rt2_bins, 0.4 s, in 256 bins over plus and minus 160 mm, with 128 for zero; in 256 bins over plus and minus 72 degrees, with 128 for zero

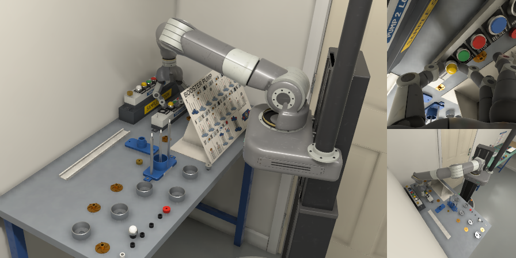R 515 -423 939, -8 8 -99, -93 -37 4, 30, tips 0 -27 175, 30 96 176, 0 26 178, -30 96 176. Base. Camera 139 1292 1903, 13 -84 -53, -98 -19 6

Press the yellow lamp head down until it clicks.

0 128 128 139 128 128 128 199 128 128 129 128 142 121 128 129 128 128 141 121 128 128 128
